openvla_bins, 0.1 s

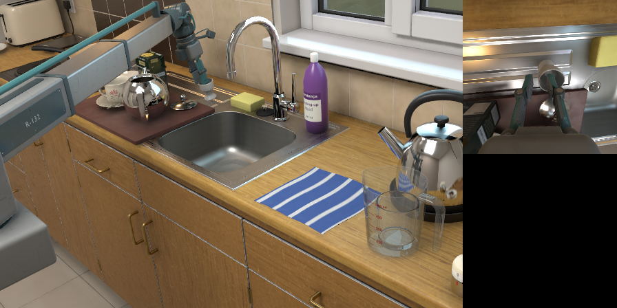R -101 -248 1953, 30 83 47, 62 20 -76, 26. Camera 1615, -10 -89 -45

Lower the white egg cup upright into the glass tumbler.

128 128 128 128 128 128 69
